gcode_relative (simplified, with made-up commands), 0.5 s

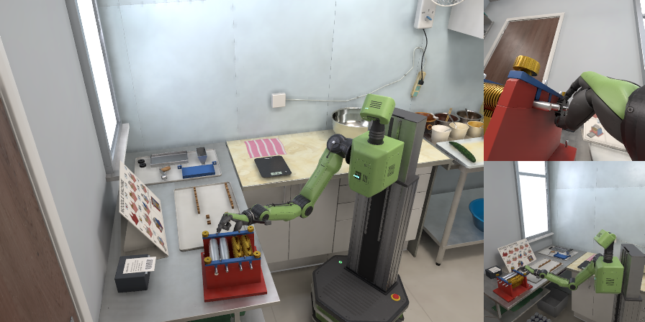R 790 -178 955, 89 18 -41, 45 -28 85, 23, tips 16 21 124, 16 73 125, 7 45 63, -10 43 56. Base. Camera 1497 810 1973, -56 -67 -49, -76 65 -3

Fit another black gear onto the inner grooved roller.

G91 G1 X-11.4 Y-17.1 Z0.3 A0.1 B0.0 C-0.8 S24.5
M100 (thumb) -0.1 -1.9 0.0
M100 (index) -1.1 2.1 -0.1
M100 (middle) 0.0 -2.4 9.5
M100 (ring) 0.0 -2.6 7.5
